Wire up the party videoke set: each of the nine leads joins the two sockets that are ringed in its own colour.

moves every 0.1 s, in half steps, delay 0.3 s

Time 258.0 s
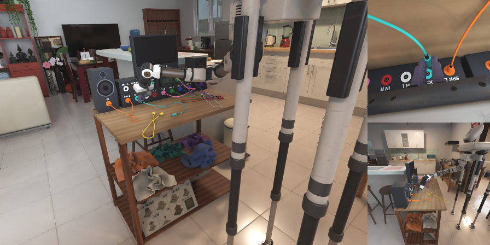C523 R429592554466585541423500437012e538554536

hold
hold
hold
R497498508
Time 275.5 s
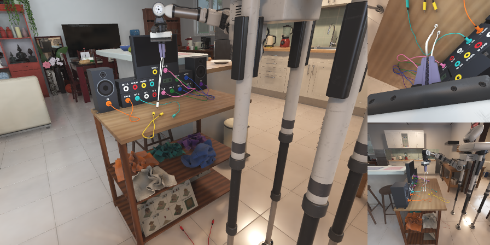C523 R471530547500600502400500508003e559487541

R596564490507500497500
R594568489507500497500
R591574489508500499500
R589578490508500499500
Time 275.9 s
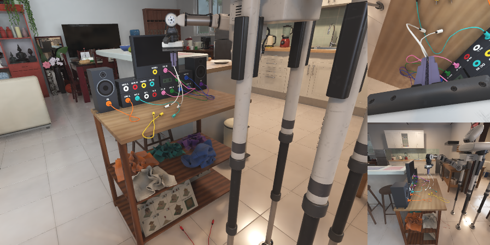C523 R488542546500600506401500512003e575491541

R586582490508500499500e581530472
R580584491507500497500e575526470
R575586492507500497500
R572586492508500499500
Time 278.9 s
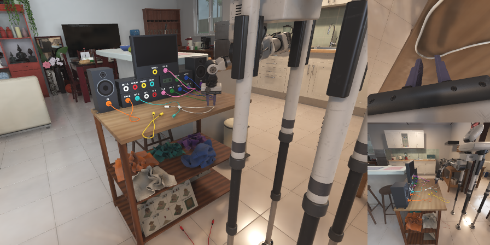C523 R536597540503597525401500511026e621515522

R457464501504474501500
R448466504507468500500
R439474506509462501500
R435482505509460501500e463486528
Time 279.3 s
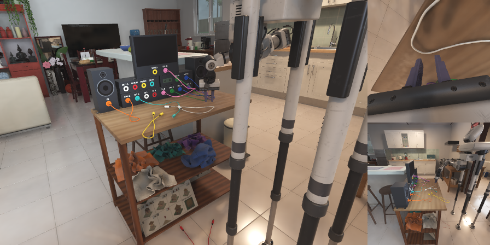C523 R532591540501596527400500502026e619511524

R433490504508458503500e463490525
R432494506508458503500
R432498506508460503500
R429498506508460503500
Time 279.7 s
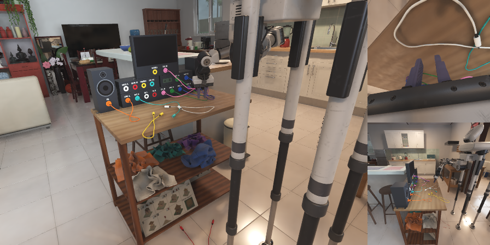C523 R520586541493595531402500478026e612508529

R429500506508460506500
R429500506508458506500e464502519
R431500507508458506500
R430498509507458505500
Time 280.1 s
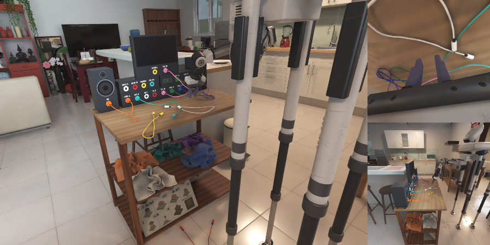C523 R507585542482593533413501451026e604508534

R431500510505460506500
R431502510504460508500
R439508510504460508500e477508511
R444514509504460508500e476508510
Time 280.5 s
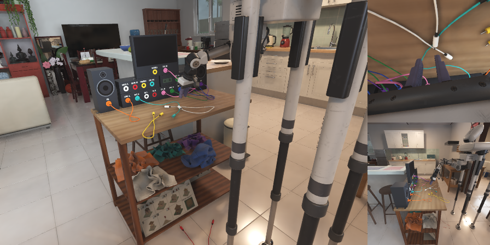C523 R492585543470590530431501428026e597509538

R456520510504462508500
R465524507504464508500
R478526507503470507500
R485524504502476504500
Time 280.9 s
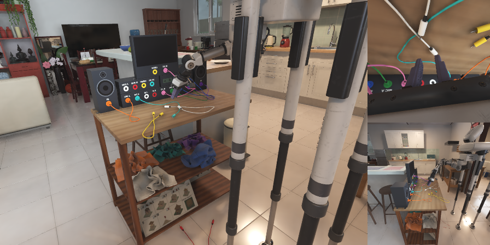C523 R480586545458588523453500412026e591510540

R492518504502484504500
R495510504500490503500
R499506502
R500502500500498500500
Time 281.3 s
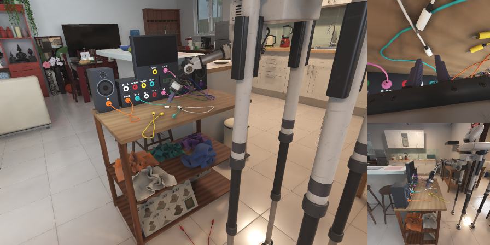C523 R474591546450585514473500404026e590514541

hold
hold
R500500500
hold
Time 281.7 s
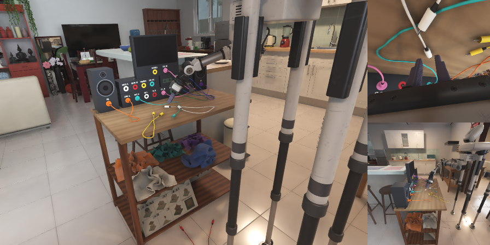C523 R474593547448585512478500402026e590515541

hold
R496506502500498500500
R492514501498496499500
R486526502498492499500
R482532504500492500500e480512508
R484532506
R487526505500498500500
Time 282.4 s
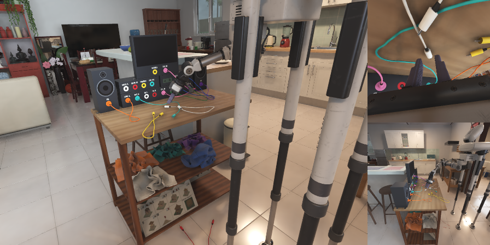C523 R473594547448585511480500402026e589515541

R489516502
R493510503
hold
hold
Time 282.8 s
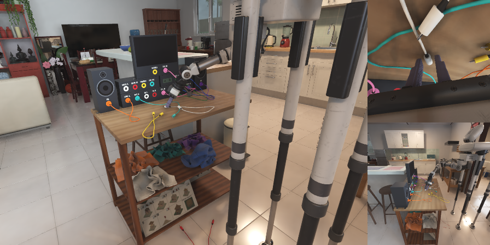C523 R470600548448585509483500401026e585519543

R498500499500500500474
hold
hold
hold
hold
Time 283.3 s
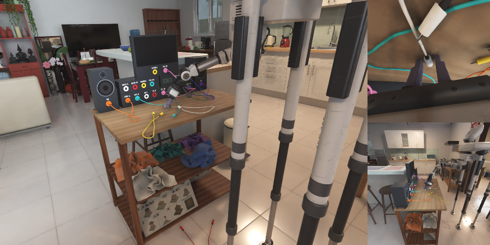C523 R469601548448585509483500401026e584520543

hold
hold
R502498501
R503494500
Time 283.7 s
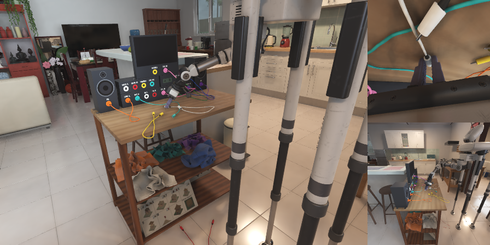C523 R469601548448585509483500401013e584520543

R504482498500502500500
R503468495500506500500
R496454495500514500500
R488446496500520500500e492474501
R473444500500528500500
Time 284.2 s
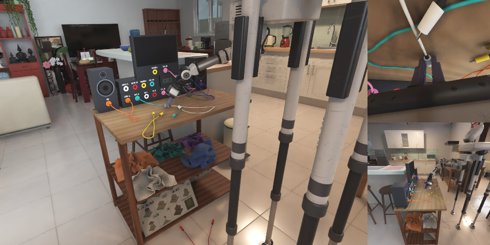C523 R469599548448585509483500402013e585519543

R457450509500534500500
R440466519500538500500
R430486529500540500500
R429502538502540501500e407516513
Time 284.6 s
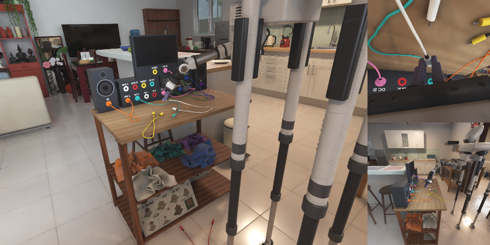C523 R466589547450585517467500405013e583515543

R431514544502542501500e408518508
R441522544502540501500e416522504
R451528541500538500500
R463526538500534500500
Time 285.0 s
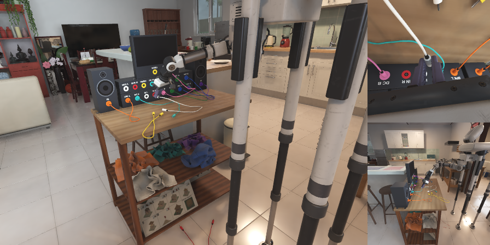C523 R452586554457585530443500418013e568516546

R474522530502528501500
R482516522502520501500
R490512515500512500500
R494506508500508500500
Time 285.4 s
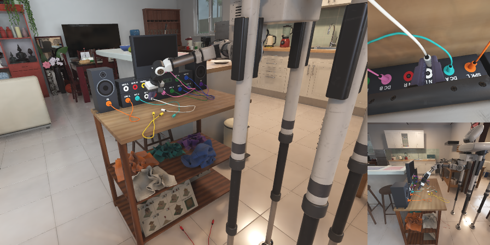C523 R443591562466585540424500436013e552521546

hold
hold
hold
hold
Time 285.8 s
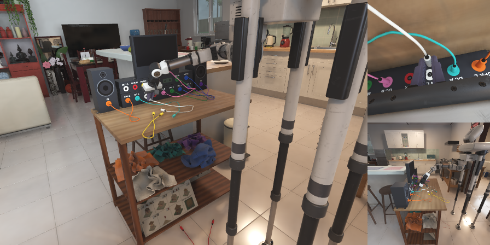C523 R441593564470585543418500442013e547524546

R499500502
R497498510
R494496518e496494499
R491494530e496492499
R489494536e491496499
R488496538e487500498
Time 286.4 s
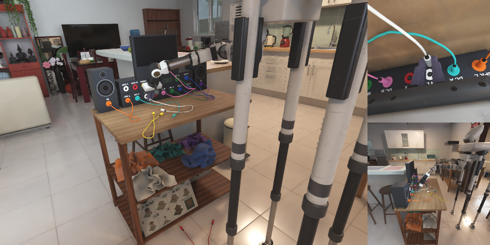C523 R441593565470585543418500442013e547524546

R487496532e487498498
R484498526502500501500
R484500523
R484498523503500502500
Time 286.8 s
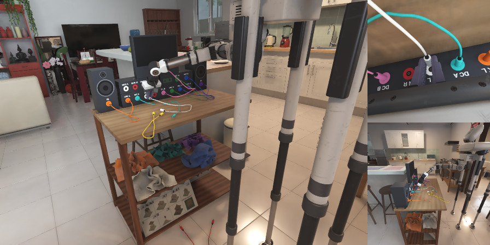C523 R439592572470585543418500442013e545523545

R485498521
R486498520505500503500
R487498518
hold
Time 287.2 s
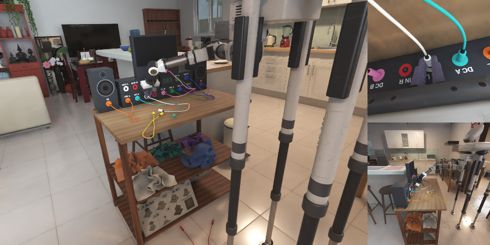C523 R436592576470585543418500442013e542523545

hold
hold
hold
hold
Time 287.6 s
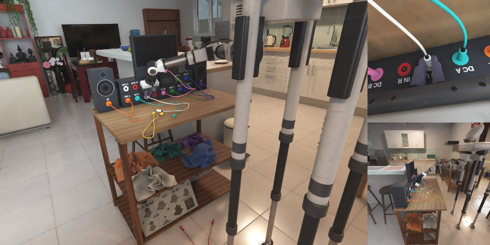C523 R435592577470585543418501443013e541524544

hold
hold
R493498510504500505500
R498498503502500504500
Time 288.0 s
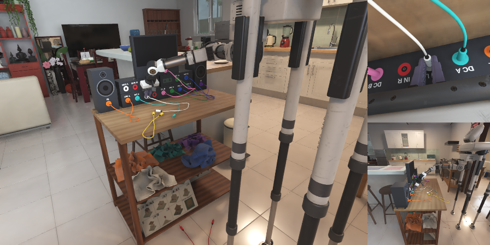C523 R435592577470585543418501443013e541524545

R500498500
R501500498502500501513
hold
hold
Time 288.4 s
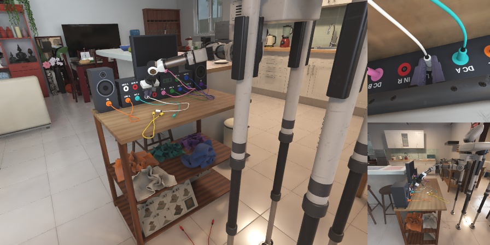C523 R435592577470585543418500442013e541524545

R501498498500500500500
hold
hold
hold
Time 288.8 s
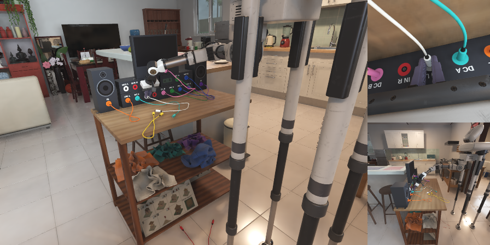C523 R435592577469585543418500442013e542524545

R501498498
R503492495499498502500e503488502
R511484488499496502500
R517476480500494500500
R526472464500490500500
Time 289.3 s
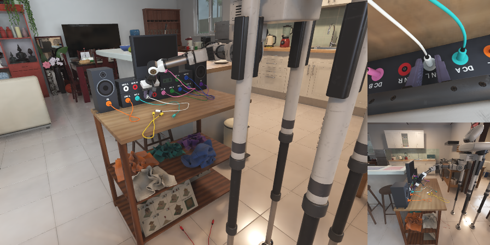C523 R436592576469585543418500442026e542524545

R532470452500486500500
R543474437500480500500e559478507
R548478426500476500500
R553488415500472500500e568480502
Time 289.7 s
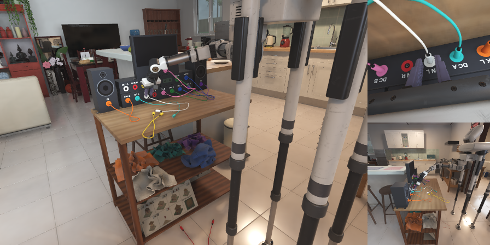C523 R439588572467585542421499439026e547520546

R555498409498470499500
R555504406498470499500e561490497
R555510406498470499500e558494495
R548514412500470500500e551498494
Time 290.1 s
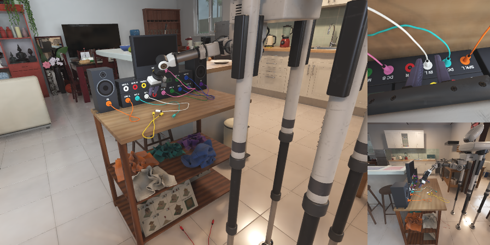C523 R448583558461584537431499427026e560517547

R541520421500470500500e543504494
R530524438500472500500
R521532453498474499500
R508528471500478500500
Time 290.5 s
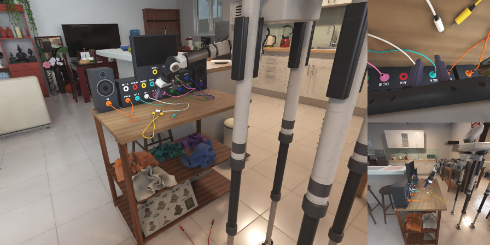C523 R459584539454584528448500415026e571515546

R501528481500482500500
R497522493500488500500
R497516500500492500500
R496508502
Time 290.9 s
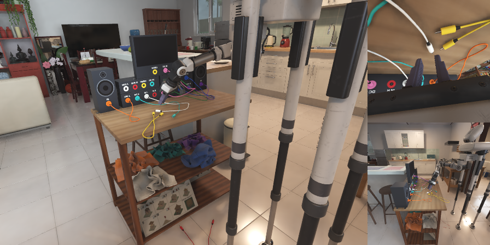C523 R463589529449584519464500407026e576517545

hold
hold
hold
R496506502500500497500
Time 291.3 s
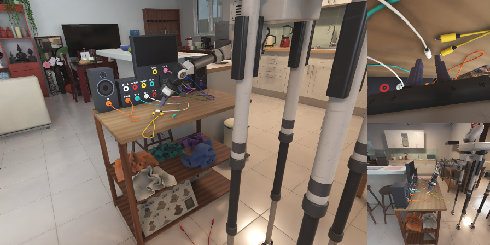C523 R463593529448584516470500404026e576519545

R492514504
R487524505
R484530506501498498500
R483530507
R485526507e483510503
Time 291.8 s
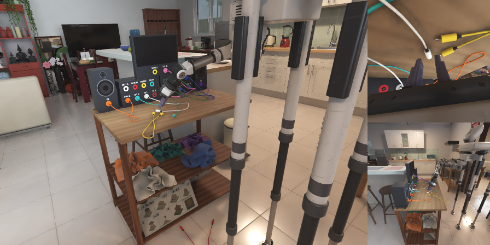C523 R462594529449585516470500404026e575519545

R489518505
R493510503
R496504499
hold
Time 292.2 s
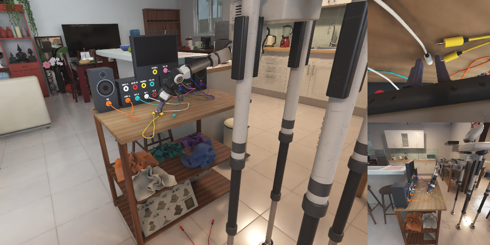C523 R459600530450585516471501404026e571523546

R500502500498500499474
hold
hold
hold
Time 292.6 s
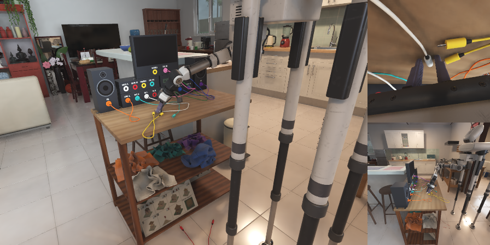C523 R458601530450585516471501404025e570524546

hold
hold
hold
R502496501
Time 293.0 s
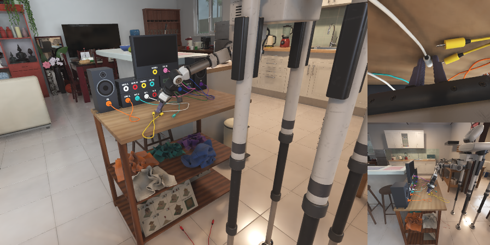C523 R458601530450585515471500404013e570523546

R502490501
R497476500502504501500
R490464500500508500500
R479450502500514500500
R464440506500518500500e462472505
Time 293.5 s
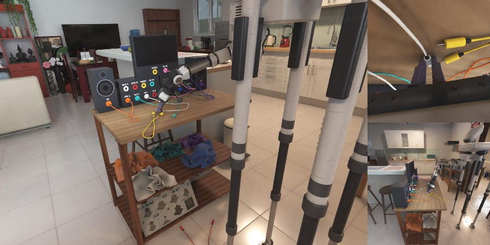C523 R458600530450585515471500404013e570523546

R445434512500526500500
R428432515500530500500
R413438519502532501500e402476496
R403444522502534501500e394476490
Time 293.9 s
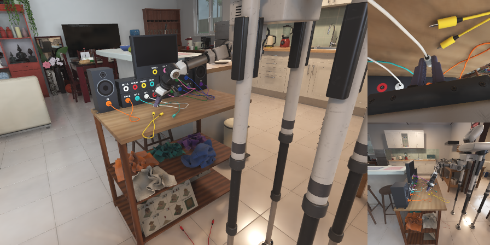C523 R454591531452585520463500407013e566519546

R401456525500534503500e391484484
R404466527500534503500e393494478
R416478531502534501500e407498475
R428488532500532500500e418500474
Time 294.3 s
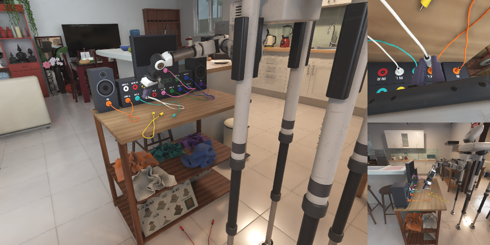C523 R438579535457585530444501417013e548514546

R446498530500526500500
R463502528502520501500
R478506521502514501500
R488506513502508501500
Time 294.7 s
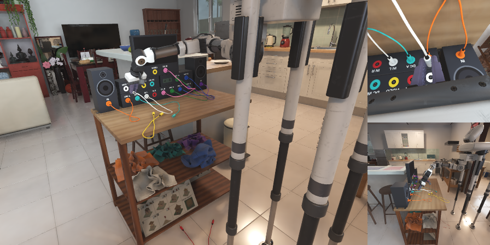C523 R421574541465585539426500433013e528513541

R495504507500504500500
hold
hold
hold
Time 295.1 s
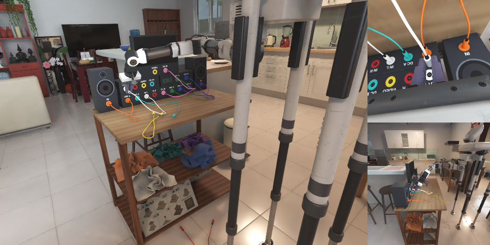C523 R415575545469585543419500441013e521515538

R497498510
R495496521
R492494531502502501500
R489494536
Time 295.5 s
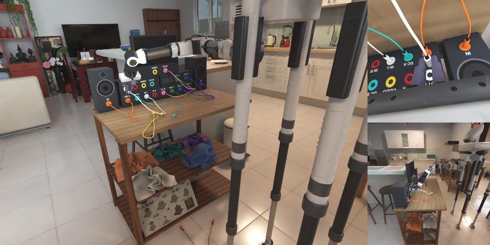C523 R415575545470585543419500442013e521515538

R487494535e491496496
R485496531e489496495
R484496526e487496493
R484500523500500503500
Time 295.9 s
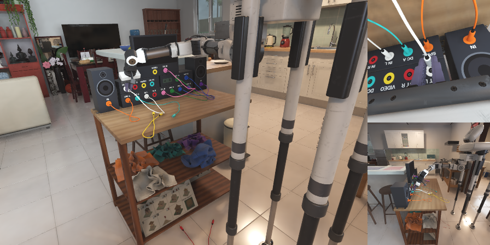C523 R413574552470585544418500443013e520515538

R487500522503500502500
R487498522505500503500
R488498521
R487498518
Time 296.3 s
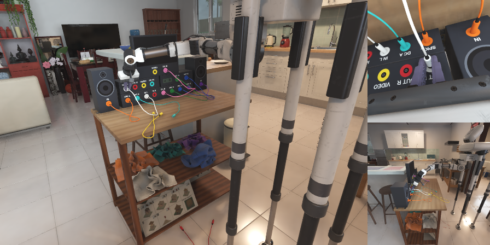C523 R410574556470585544418500443013e518515537

R488498516505500503500
hold
R490498517
hold
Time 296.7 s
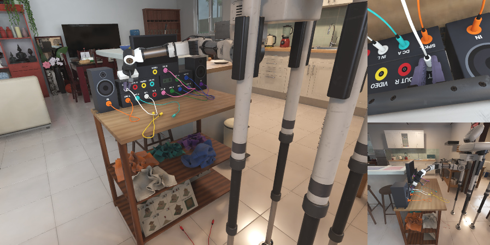C523 R409574558470585544418501443013e517516536

hold
R495498511504500505500
R499500504500500503500
R502500501
R502500501502502501510
hold
